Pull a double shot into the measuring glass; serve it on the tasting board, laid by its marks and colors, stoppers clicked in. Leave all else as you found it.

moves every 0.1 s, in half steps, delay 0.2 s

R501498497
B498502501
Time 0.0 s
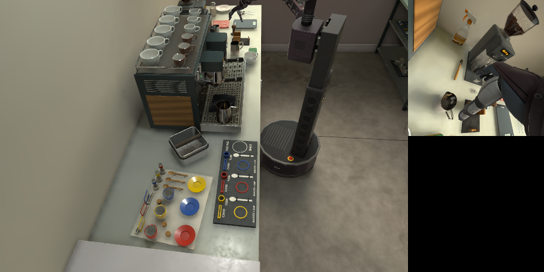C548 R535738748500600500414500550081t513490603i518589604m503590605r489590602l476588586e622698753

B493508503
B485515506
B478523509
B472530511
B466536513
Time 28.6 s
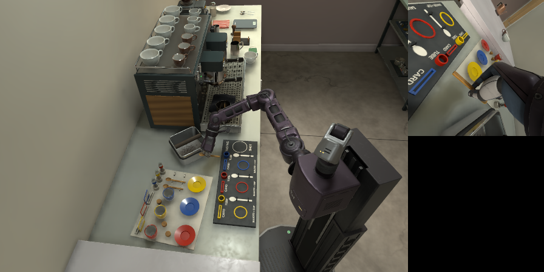C548 R484784472483598505473500404000t513532605i513548606m505537556r492534550l482534545e559718499

R603528527499496498500
R600526526499496498500
R598530527499496498500
R593532525499496498500
R571534519
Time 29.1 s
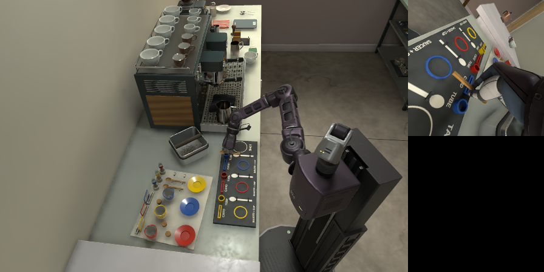C548 R511791480482598504475500403000t513532605i513548606m505537556r492534550l482534545e580715498

R547534511502498499500
R522522504
hold
R499500498
hold
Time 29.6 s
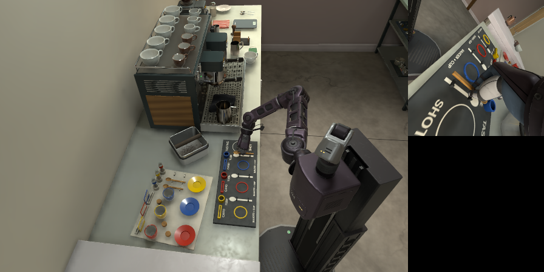C548 R525799484483598504477500403000t513532605i513548606m505537556r492534550l482534545e587716497

hold
hold
hold
hold
hold
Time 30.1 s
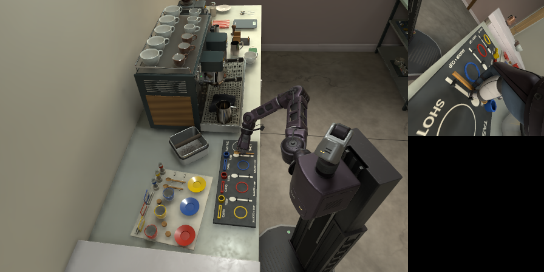C548 R525799484483598504477500403000t513532605i513548606m505537556r492534550l482534545e587716497

R496500497
hold
R496500497
hold
hold
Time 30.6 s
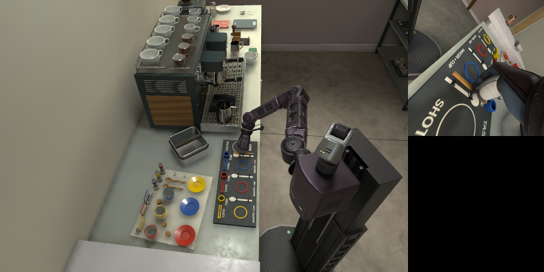C548 R524799484483598504477500403000t513532605i513548606m505537556r492534550l482534545e586716497

hold
R499502503499498498500
R499502507499496498500
R498506505
R500508500502498499500t500507498i501493498
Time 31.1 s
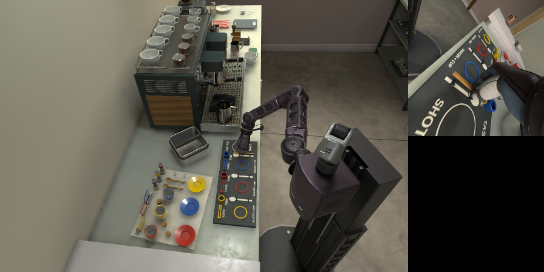C548 R524799485484599503478500402000t513532605i513548606m505537556r492534550l482534545e586717497

R499508498
R498506496
R499504498
R499504498
hold
